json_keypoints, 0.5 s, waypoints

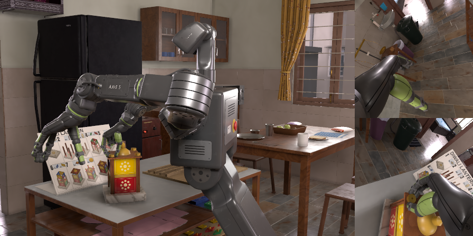R 468 -192 209, -1 0 -100, 98 18 -1, 18, tips 15 31 124, 24 64 125, 5 63 125, -9 40 58, -21 39 53. L 313 399 326, 1 0 -100, -100 0 -1, 96, tips 15 12 123, 21 -106 124, 4 -106 125, -13 -107 122, -28 -104 102. Base. Camera -313 1326 574, 31 -94 -12, -95 -31 1
{"right": {"points": [468.7, -191.9, 328.7, 449.2, -195.2, 208.8, 486.3, -188.5, 208.5], "thumb": [15.1, 31.0, 124.5], "index": [24.4, 64.2, 125.4], "middle": [5.1, 63.2, 125.1], "ring": [-9.4, 39.6, 58.2], "little": [-21.3, 39.3, 52.8]}, "left": {"points": [312.2, 399.6, 446.2, 254.9, 399.2, 325.8, 370.9, 399.2, 326.5], "thumb": [15.1, 12.0, 123.1], "index": [21.1, -105.7, 124.2], "middle": [4.0, -106.2, 125.3], "ring": [-12.5, -106.9, 121.5], "little": [-28.1, -104.4, 102.2]}, "base": [0.0, 0.0, 0.000]}

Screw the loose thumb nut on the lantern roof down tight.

{"right": {"points": [469.4, -192.3, 327.7, 445.7, -204.9, 207.7, 492.2, -178.5, 207.7], "thumb": [15.0, 21.8, 124.4], "index": [23.3, 69.3, 125.4], "middle": [6.1, 69.6, 125.1], "ring": [-9.4, 40.5, 62.9], "little": [-21.4, 39.3, 58.0]}, "left": {"points": [312.8, 399.2, 446.1, 255.5, 399.0, 325.7, 371.5, 398.9, 326.4]}, "base": [0.1, 0.2, 0.000]}
